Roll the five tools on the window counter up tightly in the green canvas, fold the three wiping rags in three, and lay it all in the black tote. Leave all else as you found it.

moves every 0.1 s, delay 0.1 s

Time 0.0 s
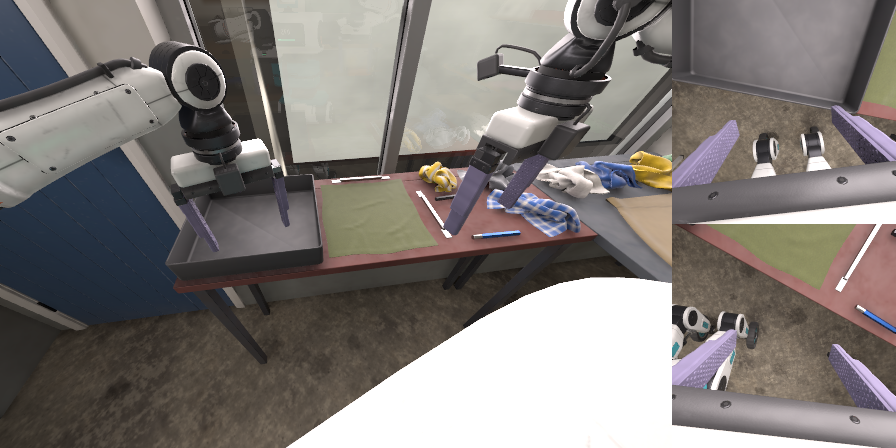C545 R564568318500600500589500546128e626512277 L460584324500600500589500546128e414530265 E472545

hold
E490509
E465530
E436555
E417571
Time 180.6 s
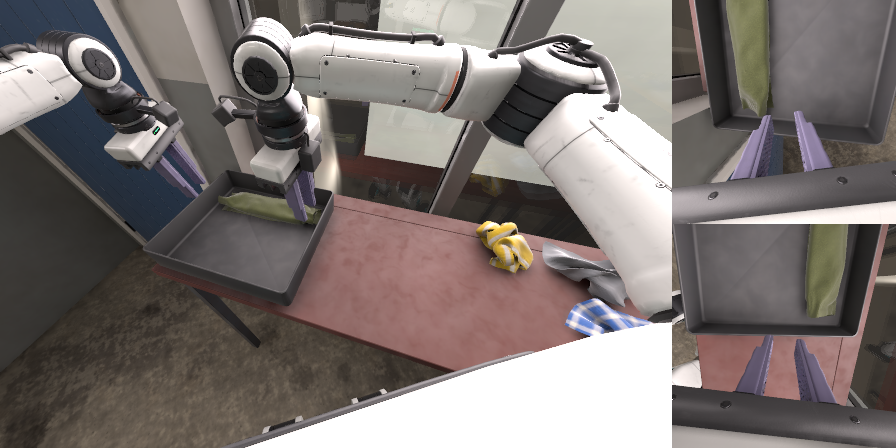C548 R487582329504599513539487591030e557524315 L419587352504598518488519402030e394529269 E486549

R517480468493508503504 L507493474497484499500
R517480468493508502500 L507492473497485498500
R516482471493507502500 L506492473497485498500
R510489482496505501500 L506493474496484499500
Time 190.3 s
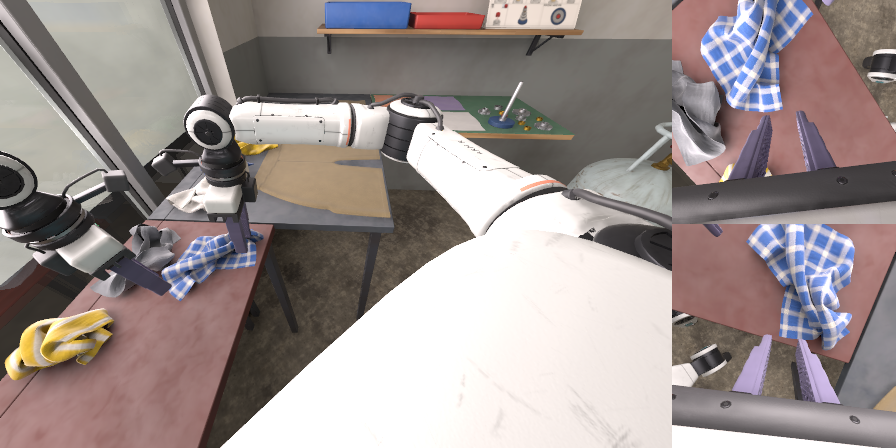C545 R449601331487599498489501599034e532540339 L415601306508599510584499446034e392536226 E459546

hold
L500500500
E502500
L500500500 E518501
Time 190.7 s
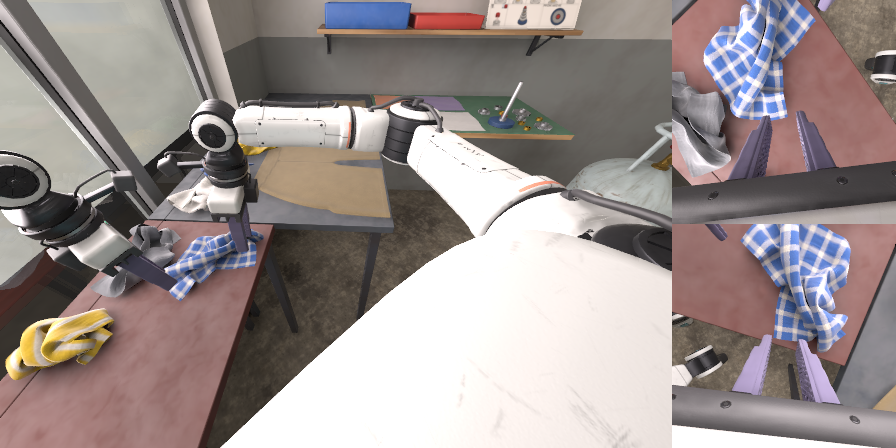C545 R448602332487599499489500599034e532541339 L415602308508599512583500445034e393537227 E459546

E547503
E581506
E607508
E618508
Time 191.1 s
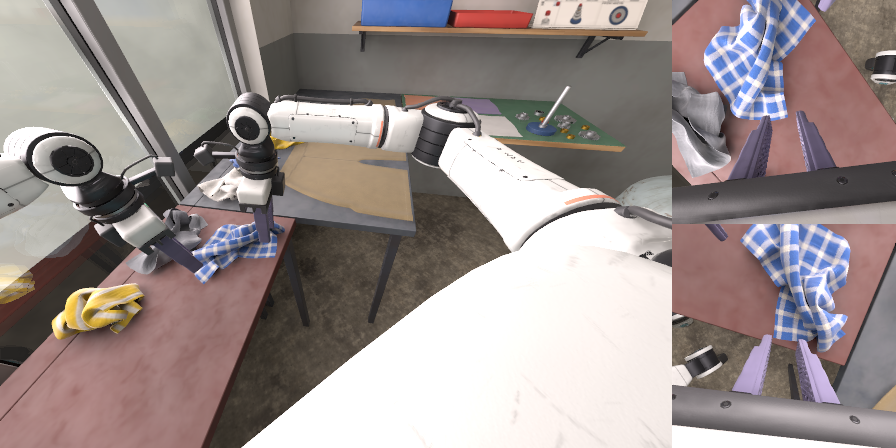C546 R466602340486599501505500600034e550541333 L429602321510599510573500432034e394537244 E468546

E610507
E585506
hold
hold
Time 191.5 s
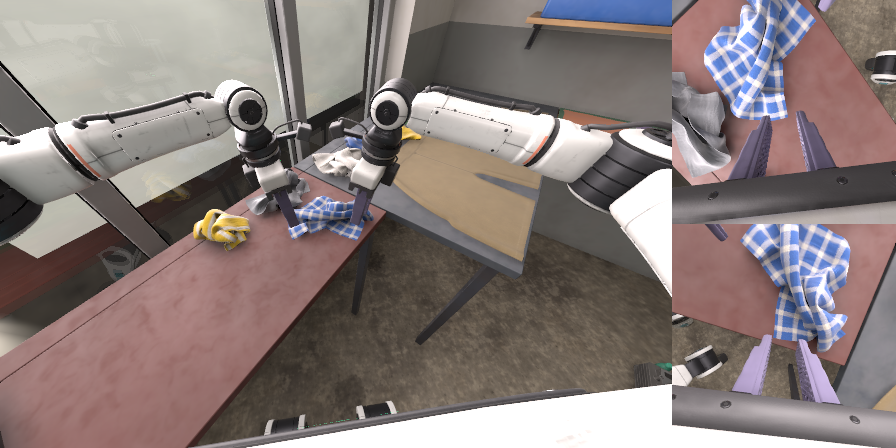C548 R521601344488599507550500586034e592540299 L480601344513599505534500406034e413536292 E495548

hold
hold
hold
hold
hold
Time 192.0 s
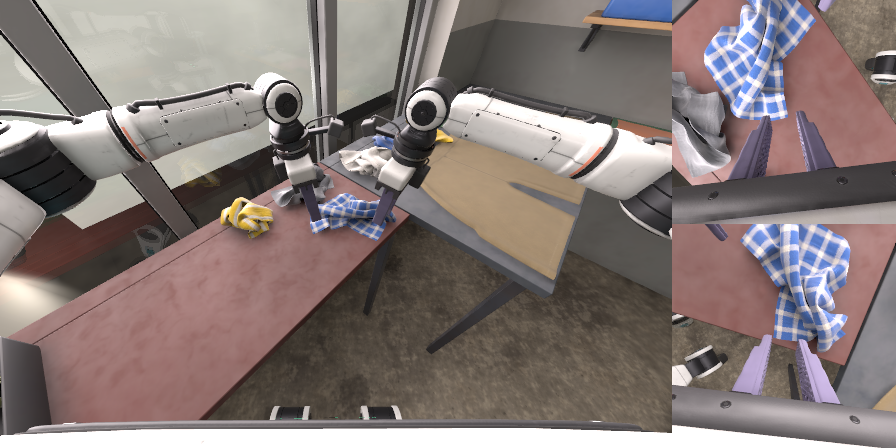C548 R530601342489599508557500582034e597540292 L489601345514599504527500404034e419536299 E500549

R499515501498500498500 L499514505499501503500
R498528502497501496496e487507506 L497528509498501506496
R498530503496501494500 L498531509498501507500
R499523502497501494500 L498524506499501506500
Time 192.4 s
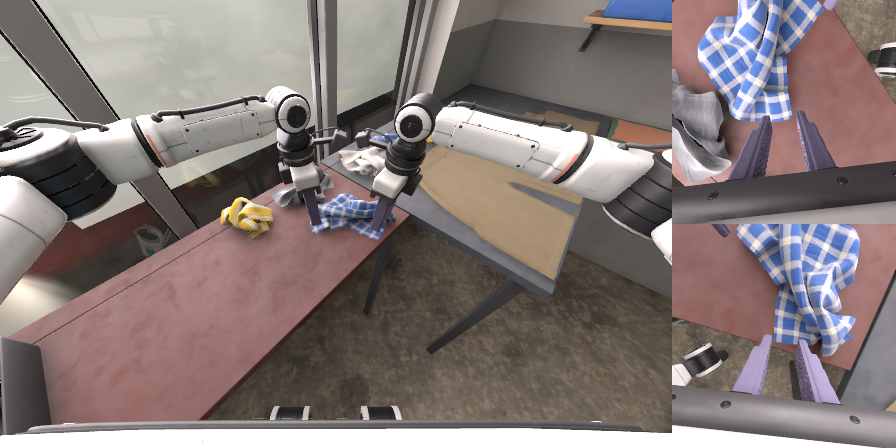C548 R529608342493600504558500582034e594541293 L488608348508600501526499403033e423538299 E500549

R500519500 L499518502500501504500
R500515501 L500515501
R500511500500500500500 L500512500e501503500
R500509500 L500508500
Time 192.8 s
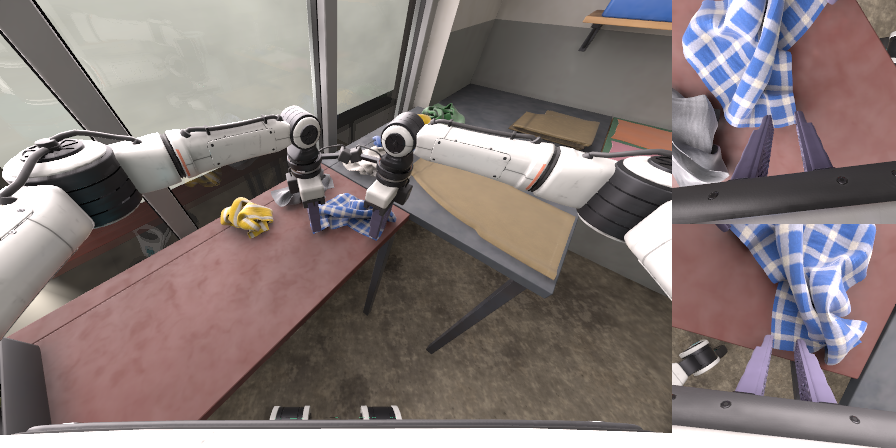C548 R529616343497600502558500581030e590544295 L488616349503600501525500403030e428542300 E500549

R500507500 L500506500
R500505500 L500505500
R500503500 L500504500
R500502500
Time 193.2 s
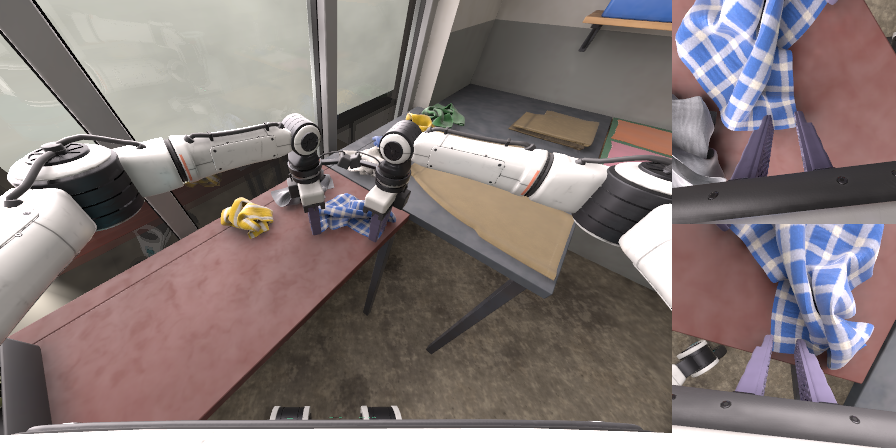C548 R529619343497600502558500581030e590546295 L488619349503600501525500403030e428543300 E500549

L500502500
R500502500499500500495 L500502500499500500495
hold
L500502500500500500500
hold
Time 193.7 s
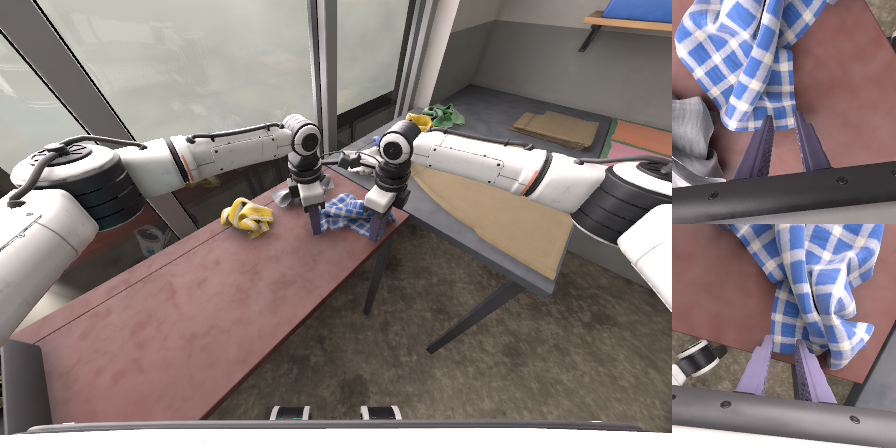C548 R529619343498600502558500581029e589546295 L488619349503600501525500403025e428543301 E500549

hold
R500502500500500500496 L500502500500500500496
hold
hold
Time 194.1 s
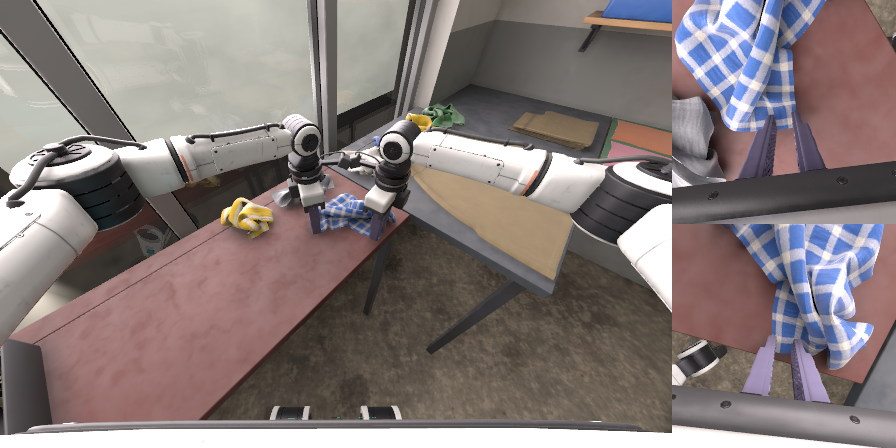C548 R529619343498600502558500581022e589546295 L488619349503600501525500403022e428543301 E500549

R500502500500500501495 L500502500499500500495
hold
hold
hold
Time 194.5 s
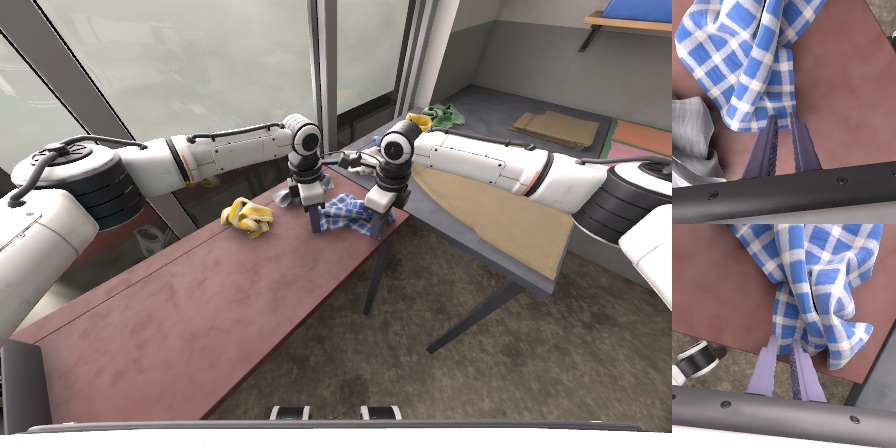C548 R529619343497600502558500581017e590546295 L488619349503600501525500403017e429543301 E500549

R500502499500500500496 L500502500500500500496
hold
hold
hold
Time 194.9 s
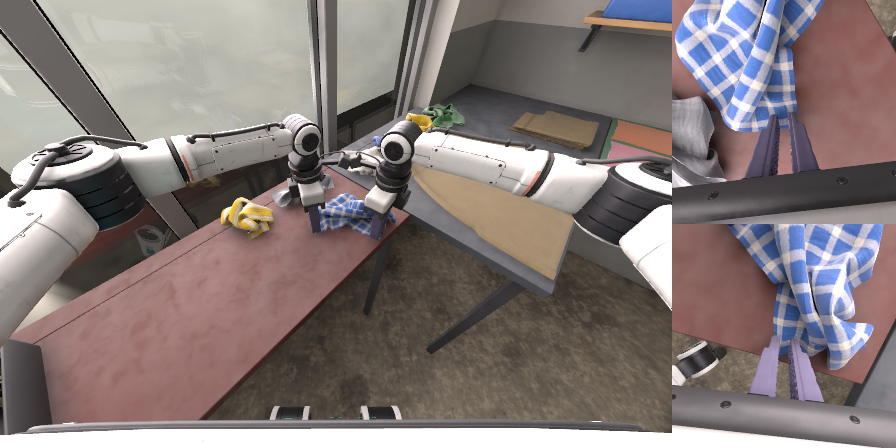C548 R529619343497600503558500581013e590546295 L488619349503600501525500403013e429543301 E500549

R500502500499500500493 L500502499500500499493
R500502500499500500493 L500502499500500499493
R500502500500500500495 L500502500500500500495
hold
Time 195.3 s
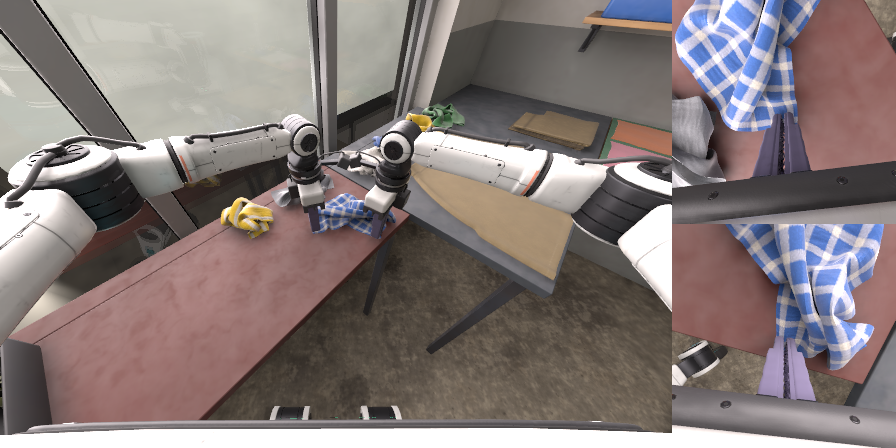C548 R529619343497600502558500581003e590546295 L488619349504600501525500403000e428543301 E500549

hold
hold
hold
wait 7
R501497500 L500496500
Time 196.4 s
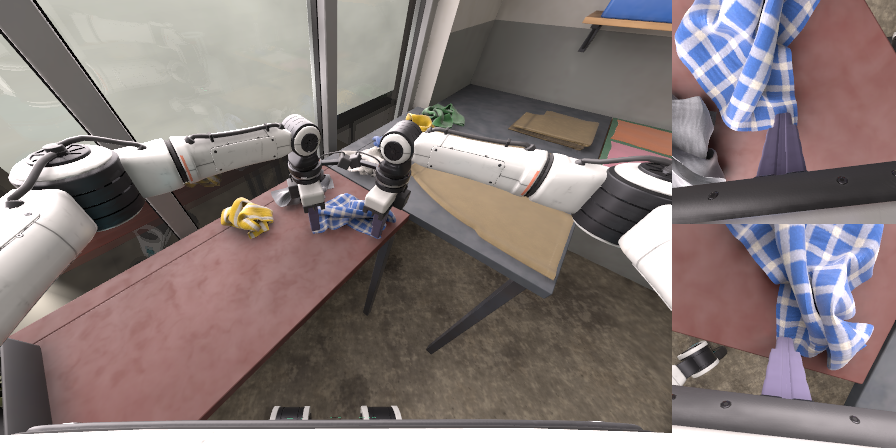C548 R529619343497600502558500581000e590546295 L488619349503600501525500403000e428543301 E500549

R501491500 L500491500
R500487500 L500488500
R499488500 L500488500
R500493500 L500492500
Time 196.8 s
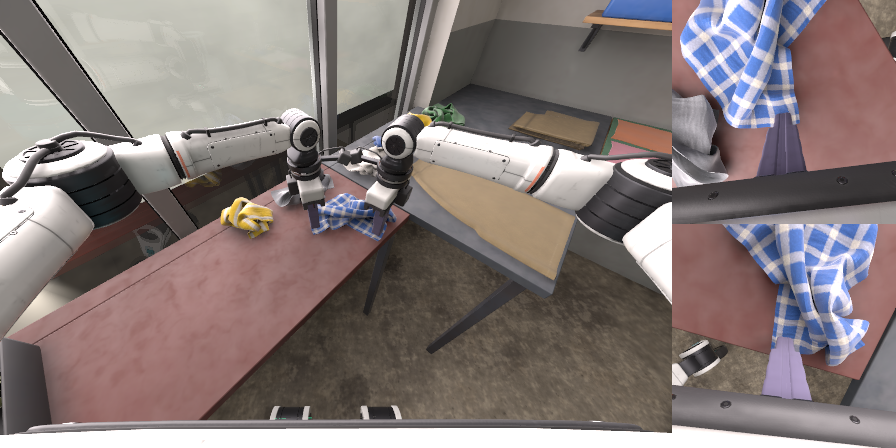C548 R529616343497600502558500581000e590545295 L488616349503600501525500403000e428542300 E500549

hold
L500500500
hold
R500500501500500499524 L500500501500500500524
R503499503499499499500 L499499503499500501500
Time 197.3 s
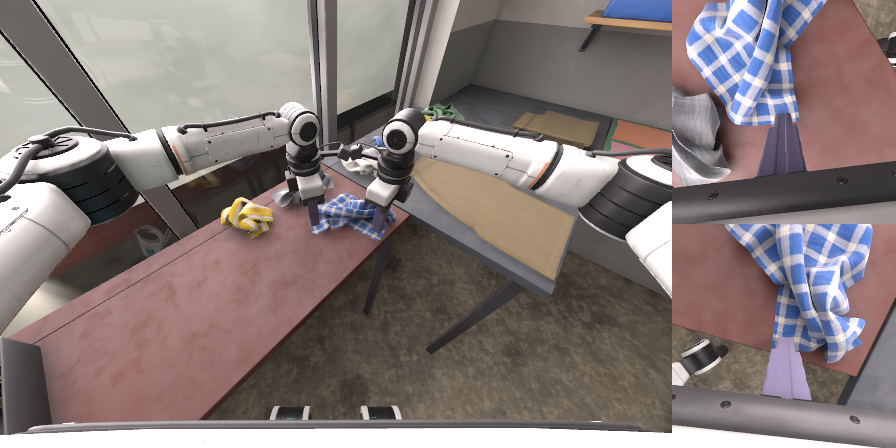C548 R529614343497600502558500581000e590544295 L488614349503600501525500403000e427541300 E500549

R506498505499499499540 L498499506499500502540
R507499505499499498540 L498499506500500502540
R505499503499499498540 L499499504500500502500
R502499502499499499525
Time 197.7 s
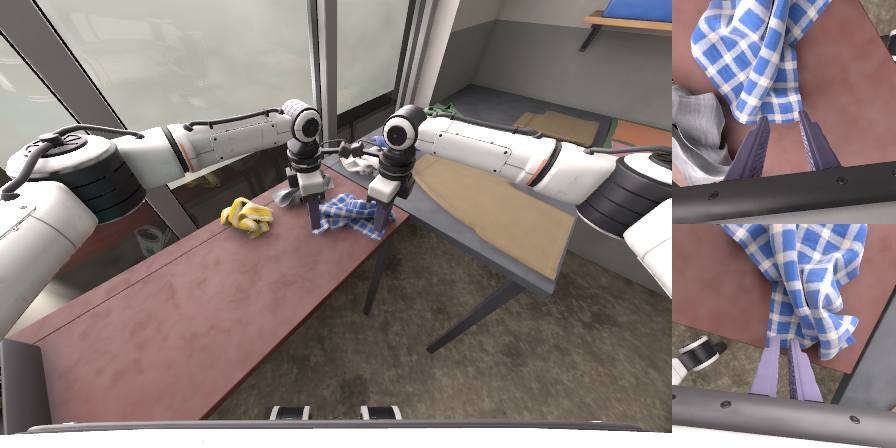C548 R531614344499600501557500582023e589544295 L487614351501600500525500403048e430541301 E500549

R500500501
R500504500 L500504500
R500508500 L499508500
R500511500 L500511500
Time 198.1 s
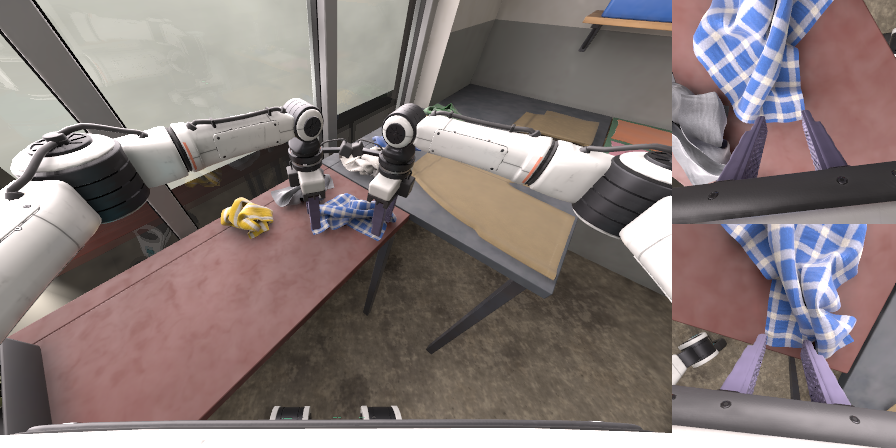C548 R532614345500600500556500583048e588544295 L487614351500600500525500403048e431541301 E500549

R500511500 L500511500
R500509500 L501508500
R500506500 L500506500
R500504500 L500504500
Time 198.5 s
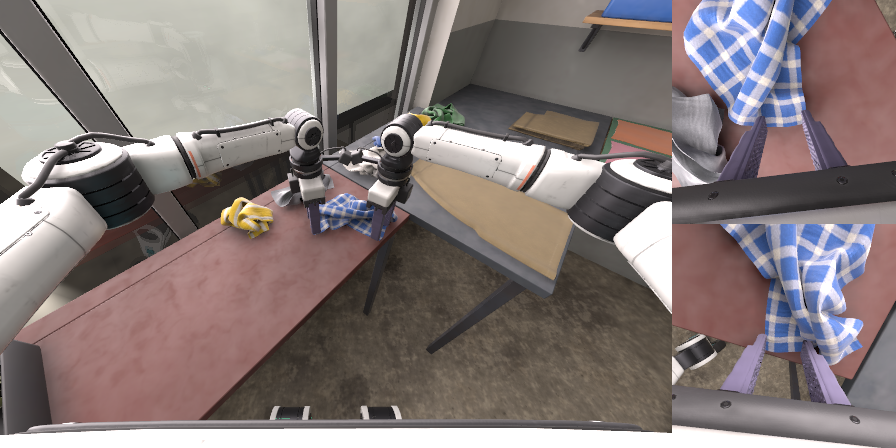C548 R532618345500600500556500583048e588546295 L487618351500600500525500403048e431543301 E500549

L500503500
R500502500
hold
hold
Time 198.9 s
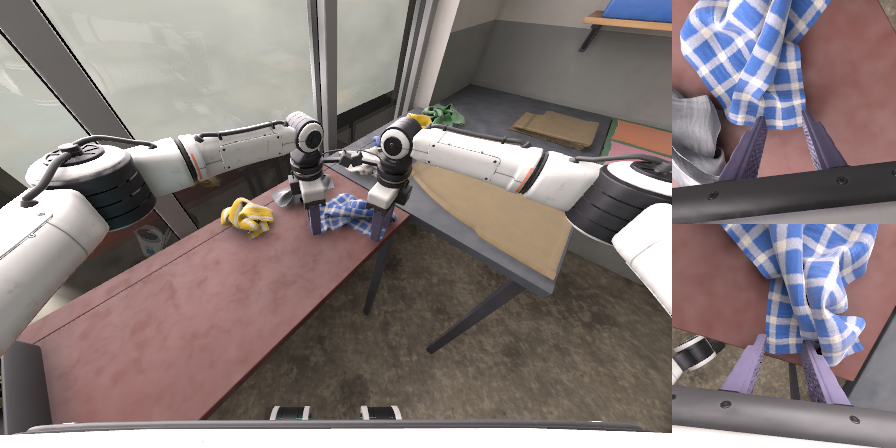C548 R532619345500600500556500583048e588546295 L487619351500600500525500403048e431543301 E500549

R500501500500500500495 L500501500500500500495
hold
hold
hold
hold
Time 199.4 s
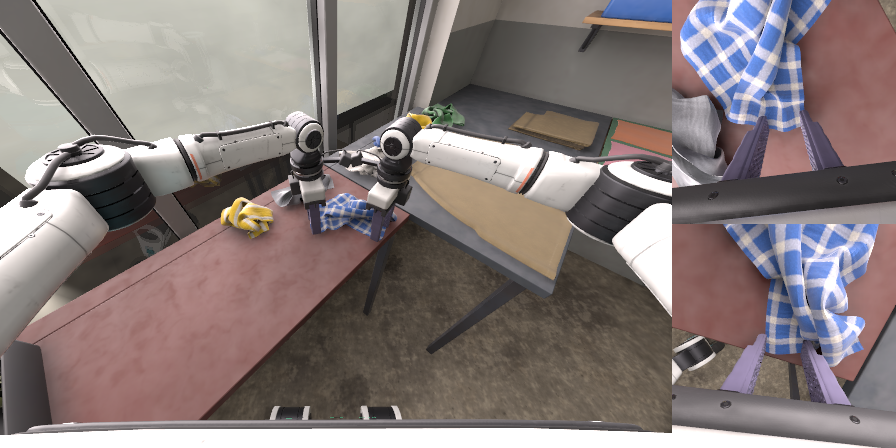C548 R532619345500600500556500583048e588546295 L487619351500600500525500403043e431543301 E500549

hold
R500501500500500500495 L499501500499500500495
hold
L500501500
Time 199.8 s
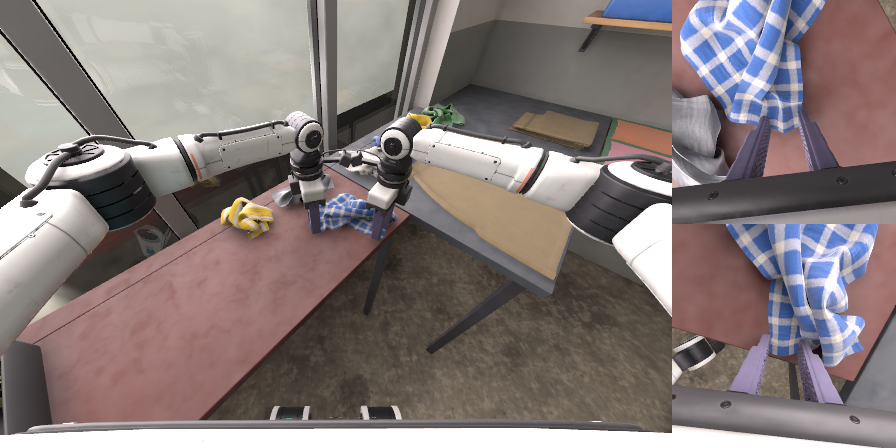C548 R532619345500600500556500583038e588546295 L487619351500600500525500403038e431543301 E500549

hold
R501501500499500500496 L500501500500500500496
hold
hold
